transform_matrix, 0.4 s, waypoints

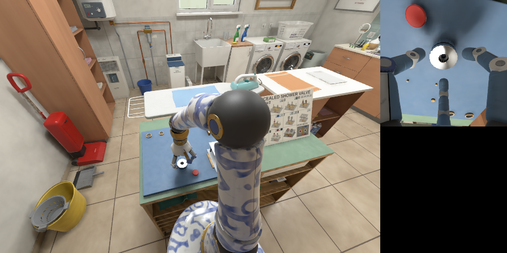R 418 70 78, 0 0 -100, 33 94 0, 65, tips 0 -40 147, 35 20 147, -35 20 147. Base. Camera 20 130 685, 71 -18 -68, -25 -97 0
matrix: -0.945 0.327 0.000 0.418 0.327 0.945 -0.005 0.070 -0.001 -0.005 -1.000 0.078; gripper: 0.065; thumb: 0.000 -0.040 0.147; index: 0.035 0.020 0.147; middle: -0.035 0.020 0.147
base: 0.000 0.000 0.000

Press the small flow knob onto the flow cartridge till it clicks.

matrix: -0.944 0.329 0.001 0.418 0.329 0.944 -0.002 0.068 -0.001 -0.002 -1.000 0.065
